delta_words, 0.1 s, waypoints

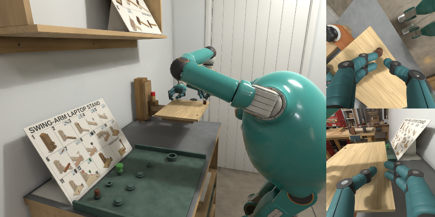R 59 299 1225, -33 26 -91, -94 1 35, 14, tips 0 -16 145, 12 15 146, -12 15 146. L 222 281 1143, -6 100 6, 48 8 -87, 12, tips 0 15 144, 12 -14 146, -12 -15 146. Base. Camera 510, -1 29 96, 100 3 0

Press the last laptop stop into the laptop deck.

R down 1 near 1 tipaway 0 close 1t500501500i500501500m500500501 L left 37 up 7 near 53 tipright 1 open 3t500502501i500498500m500499501 B500500500
